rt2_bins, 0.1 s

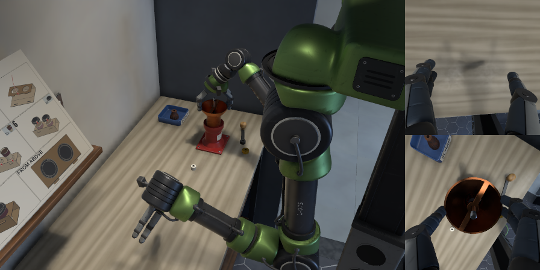R 548 -297 184, 16 -19 -97, -71 -70 1, 95, tips 0 -56 145, 12 57 147, -12 56 146. L 420 243 150, 38 3 -93, 9 -100 1, 126, tips 0 75 145, 12 -74 147, -12 -74 147. Base. Camera -71 783 976, 42 -68 -60, -85 -53 1

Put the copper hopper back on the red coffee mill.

0 128 128 128 128 128 128 92 128 128 128 128 128 128 128 128 128 128 128 128 128 128 128 0 128 128 128 128 128 128 128 128 128 128 128 128
